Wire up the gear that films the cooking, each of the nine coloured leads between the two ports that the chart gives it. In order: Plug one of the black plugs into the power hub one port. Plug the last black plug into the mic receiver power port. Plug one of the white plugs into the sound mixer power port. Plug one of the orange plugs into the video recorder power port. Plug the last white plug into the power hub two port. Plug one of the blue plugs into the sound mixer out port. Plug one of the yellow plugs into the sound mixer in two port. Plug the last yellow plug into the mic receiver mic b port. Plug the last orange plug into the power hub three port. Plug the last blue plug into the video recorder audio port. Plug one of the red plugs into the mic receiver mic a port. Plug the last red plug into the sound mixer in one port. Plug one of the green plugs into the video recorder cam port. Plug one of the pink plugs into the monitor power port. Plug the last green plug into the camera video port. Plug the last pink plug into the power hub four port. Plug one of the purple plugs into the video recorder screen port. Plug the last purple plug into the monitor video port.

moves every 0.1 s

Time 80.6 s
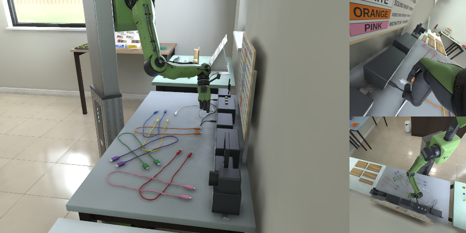C524 R544641585509600504489504401000t518536606i519556608m507545563r490543555e477577576

B471499550
R498499500 B465498562
B460497570
R500499501 B459497573
B460497568
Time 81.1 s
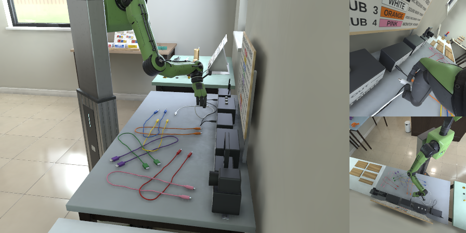C524 R538641602508600506511505401000t518536606i519556608m507545563r490543555e476577579

B464498561
B470498550
B479499535
R501501500 B489499518
hold
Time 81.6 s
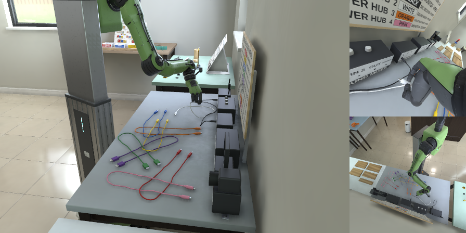C524 R532641613507600507527505404000t518536606i519556608m507545563r490543555e474577580

R501502501500501500500
hold
hold
R499499499
hold
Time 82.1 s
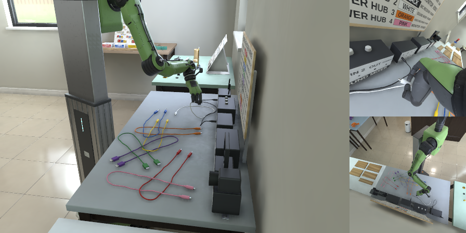C524 R532641613507600507526505404000t518536606i519556608m507545563r490543555e474577580

hold
hold
R502503499500504498500
R504507497501510496500
R507512495502516494500
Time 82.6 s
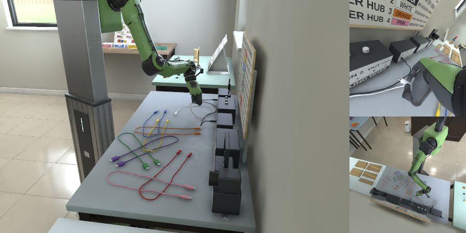C524 R534643612510599507520505402000t518536606i519556608m507545563r490543555e475577581

R510516493502520492500
R514521492503522490500
R518524492503521490500
R518522493503514493500t503510495i502489493
R515516496503507496500t503512494i502487492
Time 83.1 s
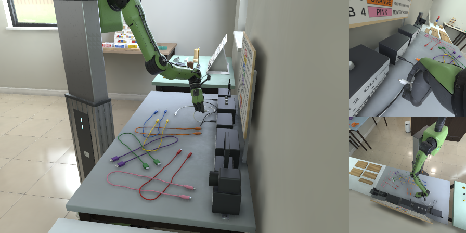C524 R542653609527596505487509401000t518536606i521556608m507545563r490543555e478578589

R508509498t503514492i501485489
R502503499501500499500t503517491i500483488
Rt503512494i502488492
Rt502508496i501491494m500500499
Ri502491495
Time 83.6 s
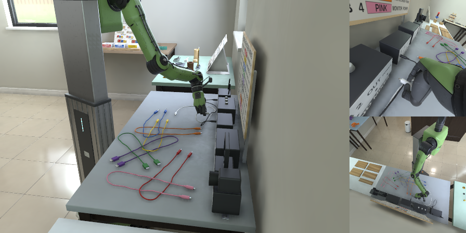C524 R544656608529595507486511402000t519536606i519556608m507546562r490543555e479578590

hold
R503500499m500500501
R509500498499498501500
R514501497499497502500
R515502497499497502500
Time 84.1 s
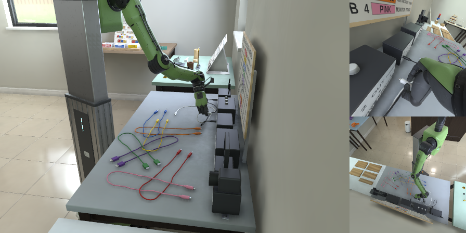C524 R547656607528596506488510401000t519535606i519556608m507546563r490543555e482578592

R513502497499497502500
R509500498
R505499499
hold
hold
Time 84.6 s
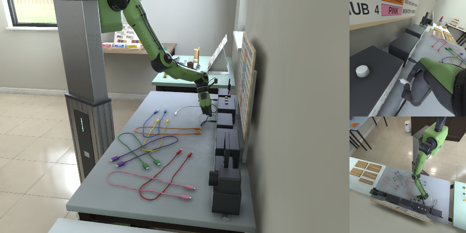C524 R551656606526596506490509401000t520535606i519556608m507546563r490543555e485577594

hold
R501500499
R502500499500500499500
R503499499
R503499499
R503500500
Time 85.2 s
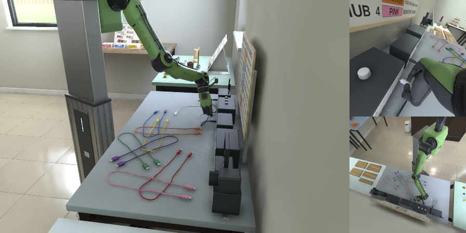C524 R552656606526596506490509401000t519535606i519556608m507546563r490543555e485576594

R503500500
R503500500
R504500500t501510495i502489492
Rt501513494i502487491
Rt502514493i503486490
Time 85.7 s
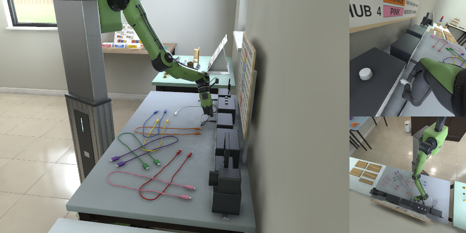C524 R553656606526596506490509401000t519535606i519556608m507546563r490543555e486576595

Rt503516491i504484489
Rt503518490i504482487
Rt503519489
R504500501
R505500501
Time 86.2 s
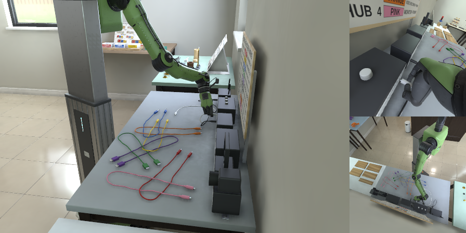C524 R553656606526596506490509401000t518536606i519556608m507546563r490543555e486576595

R506499501500500500500
R507499501
hold
R506500501
hold
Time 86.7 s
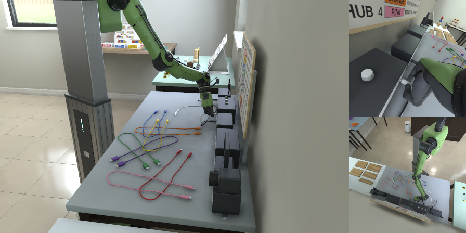C524 R554656606526596506490509401000t517536606i519556608m507546563r490543555e487576596

hold
hold
R507500502
R509499502
R510499502
R511499501
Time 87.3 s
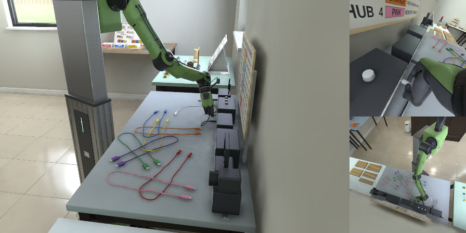C524 R555656606526596506490509401000t517536606i519556608m507546563r490543555e487576597

hold
hold
hold
R503500501
R500500501t503514493i503485490
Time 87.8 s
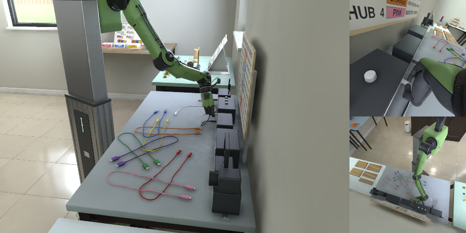C524 R555656606526596506490509401000t518536606i519556608m507546563r490543555e488575597

R500500501t501505498i501495497
R500500501t499499500i500501500
Rt499498500i499502500
Rt500496500i500503500
Rt500496500i500504500
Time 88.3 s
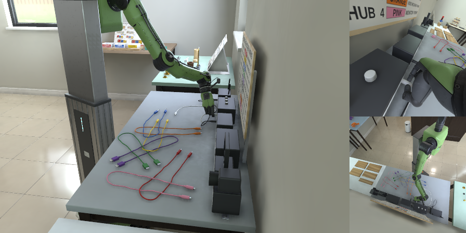C524 R555656606526596506490509401004t517533606i518559608m507546563r490543555e487576596

Rt500493500i499508499m500499505r500498504
Rt500496500m500498507r500497506
Ri499504499m500498507r500498508
Rm500500506
R499499500m500500505r500500504
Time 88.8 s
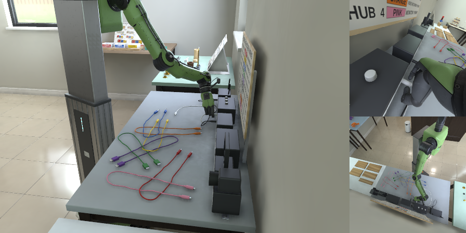C524 R555656606526596506490509401012t517528606i517566607m507544572r490541564e487576596

R498496500499500500500r500500503
R496492500
R494487500498500499500
R492484499498500499500
R493485499498500499500
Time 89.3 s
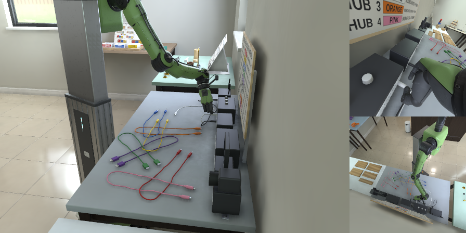C524 R552651606527596504490506401012t517528606i517566607m507543574r490541566e485576592

R494488499498500499500
R497493500
hold
hold
hold
R494501494
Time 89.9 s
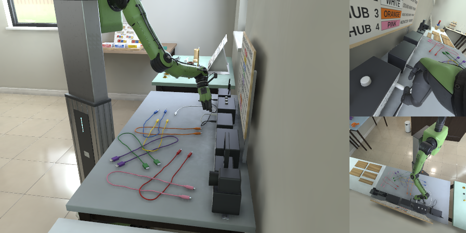C524 R552648605528596502490505401012t517528606i517566607m507543574r490541566e484576590

R487503487498501499500t500502499i500498499r500500499
R478505478497503499500t500501500i500499500r500499500
R471507472496504498500t500502500i500498500
R464510465496504498500t501505499i501496499m500500497r500500497
R461511462496504498500t501507498i501494498r500500497
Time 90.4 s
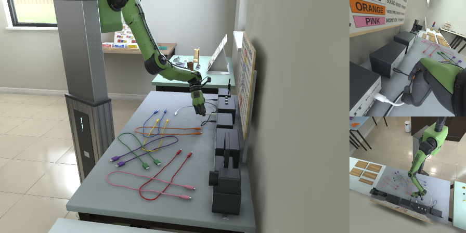C524 R540651593530595496486500401008t518531606i518564607m507543573r490540565e476576579

R464511465497504498500t500499501i500501501m500500501r500500501
R470512471498504499500
R479513480
R487513488500502500500
R494509495t500499500
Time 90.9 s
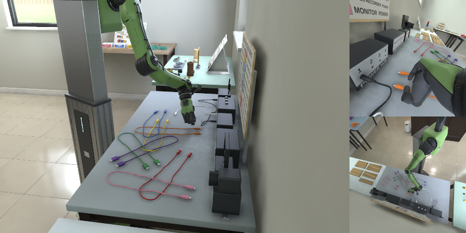C524 R526657580532594492480498402009t518530607i518565608m507543574r490540566e468574570

hold
hold
hold
hold
R504503500500500500500
R508506500501499500500
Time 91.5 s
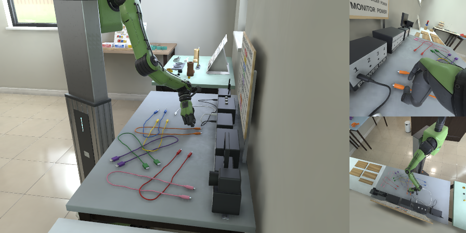C524 R526659579532595492480499402010t518530606i518565608m507543574r490540566e468575570

R510510500501499501500
R510513501501500501500
R507514501501500501500
R505512500501500501500
R502508500501500501500
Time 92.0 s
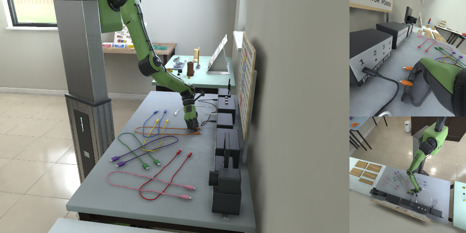C524 R530665579529595494480500402010t518530606i518565608m507543574r490540566e471577576

R500505500
hold
R500502500
Rt499505500i500496500
hold
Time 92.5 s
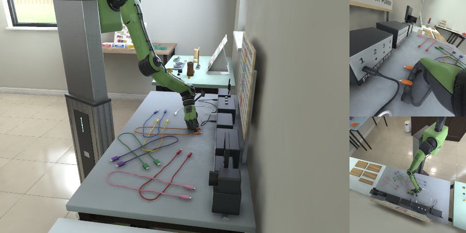C524 R530666580529595495480501402007t518531606i518563607m507543574r490540566e471577577

Ri500496501
Ri500496501
Ri500496501
Rt500501501i501496501
Rt500497500i500500501
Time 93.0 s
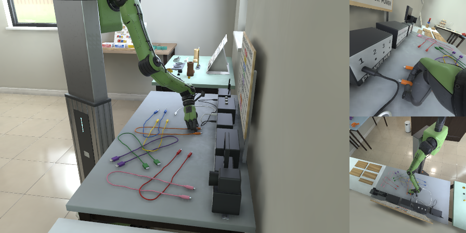C524 R530666579529595494480500402002t518534606i519559608m507543574r490540566e471577577

Rt500505497i501494497m500500498r500501499
Rt501512493i502488493m500500497r500500497
Rt502518490i503484490m500500497
Rm500500497r500500497
Rt502517490i503484491m500500497r500500497
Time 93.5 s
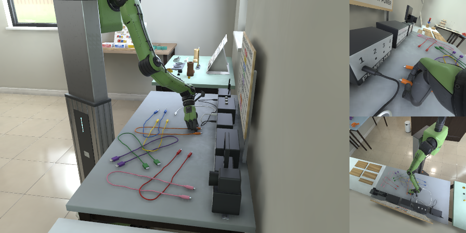C524 R530666580529595495480501402000t518536605i519557606m507544570r490540563e471577577

Rm500500497r500500497
Rm500500497r500500497
hold
R501497499m500500497r500501497
R501490499498500499500
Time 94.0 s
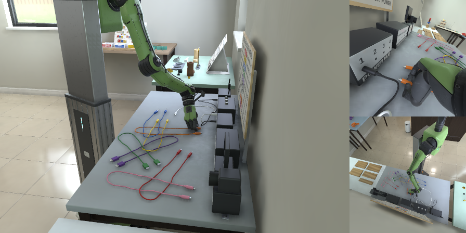C524 R530665579529595494480500402000t518537605i519557607m507544566r490541558e471577577

R502481501497499499500t501515491i502485491m500500497r500501498
R502473503497497499500t501511494i502489494m500500497r500501498
R505469508499491498500t500507497i500493497
R510467515503483497500t501509495i499491495m500501498r500501499
R514471520506477497500t502511493i498490494r500502499
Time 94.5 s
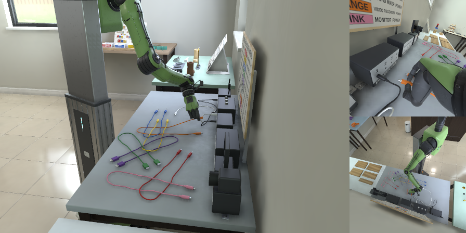C524 R534650584534594500497501400000t518536606i519557607m507544562r490542556e471572568

R516478522507475498500t503513492i502488493m500501500
R514486521506478499500t502515491i502486492r500501500
R511490517504483499500t501511494i501490494m500501500
R506494510502490499500t500507497i501493497
R503497504501495500500
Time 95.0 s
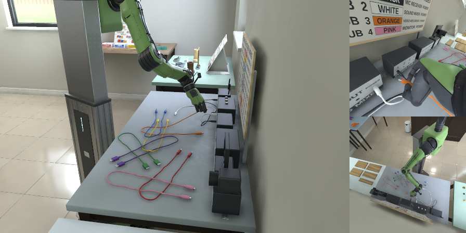C524 R539644593533593517527508404000t518536606i519557607m507545562r490544556e473566560

Rt501507496
R500500500
hold
hold
hold
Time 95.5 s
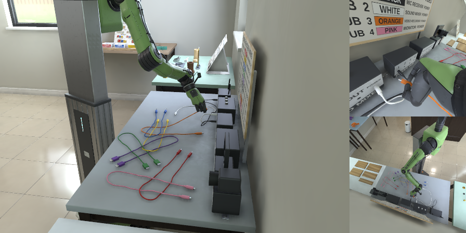C524 R539644593533593517528508404000t518536606i518557608m507546562r490544556e473566560

B501500496
B505500484
B510500469
B514499455
R500501500 B517499446
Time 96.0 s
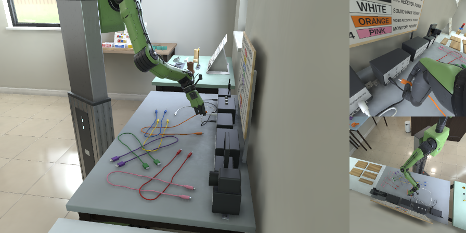C524 R538644581534593513517508402000t518536606i518557608m507546562r490544556e469566556

R500500499500501500500 B519499438
B521499434
B521499430
B521499431
R500500500 B519499437
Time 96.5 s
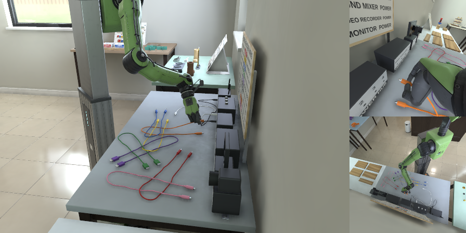C524 R531644555537593504491508401000t518536606i518557608m507546562r490544556e458566549

B516499445
B512500457
B508500470
R500499501 B504500484
hold
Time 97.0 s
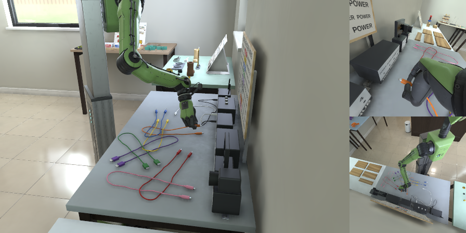C524 R526644545537593500480508402000t519536606i518557608m507546562r490544556e451566546

R501499501500499500500
hold
hold
hold
hold
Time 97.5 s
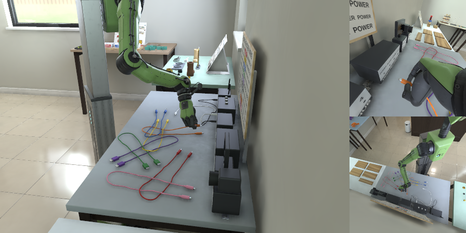C524 R526644544537593500480508402000t519536606i518557608m507546562r490544556e451566546

hold
hold
hold
R501505494498500503500
R504510487497499506500
R510518481497499508500
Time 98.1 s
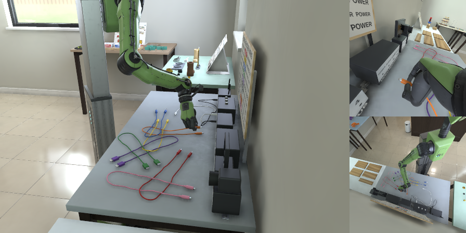C524 R526646541533594498480505402000t519536606i518557608m507546562r490544556e453567547

R514522480498499507500
R515521485500500505500t500508496i502492495
R513516492t500510495i502490494
R508508497501501500500t501512493i503488492
Rt501514492i503487491
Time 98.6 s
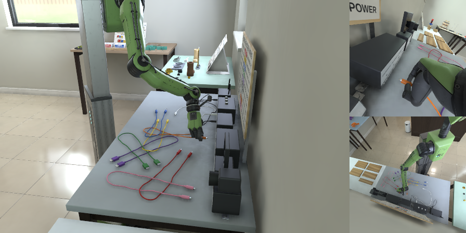C524 R532656535526597498480503402000t518536605i519557607m507546562r490544556e461571554

R499499499500500499500t501510495i502490494
R499499499t500507497i501493496
hold
hold
hold
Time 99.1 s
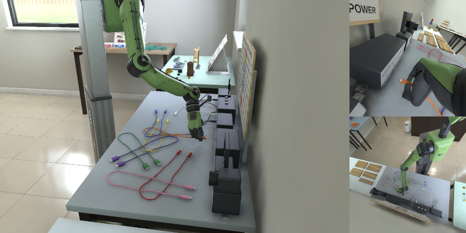C524 R532656535527596498480503402000t518536606i519557607m507546562r490544556e461571554

hold
R501499501
hold
hold
hold
R505502499500499500500
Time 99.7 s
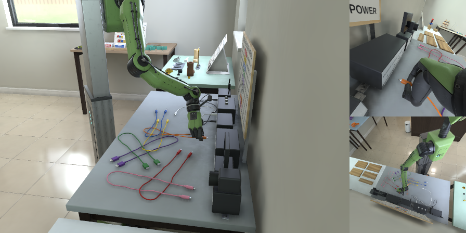C524 R533656535527596498481503402000t518536606i519557607m507546562r490544556e461571554

R510503498500499501500
R514503498500498501500
R515502498
R512502498500499500500
R508501499
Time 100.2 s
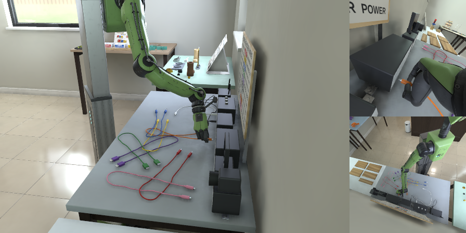C524 R539657534526597499483504402000t518536606i519557607m507546562r490544556e467572557

hold
hold
R500499500
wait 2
R501500500500500500500
R503499500
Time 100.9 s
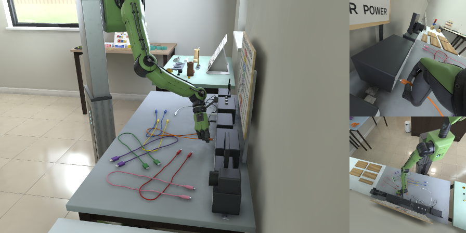C524 R540657534526597499483504402000t518536606i519557607m507546562r490544556e468572557

R504499500
R504499499
R504499499
R504499500
R504500500t501509495i502491495
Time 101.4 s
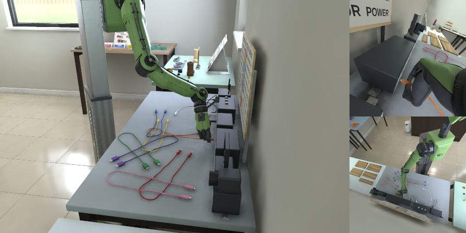C524 R541656533526597499483504402000t517536606i519557607m507546562r490544556e469572558

R504500500t501511494i502489493
Rt502513493i503487492
Rt502515492i503486491
Rt503517490i504484489
hold
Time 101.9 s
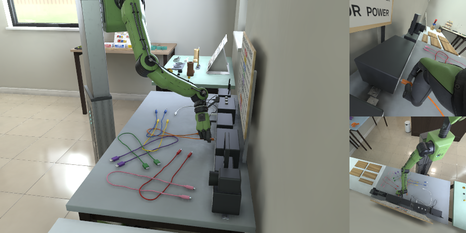C524 R542657533526597499483504402000t517536605i519557607m507546562r490544556e470572558

Rt503519489i504482488
R505500501
R506500501
hold
hold
hold
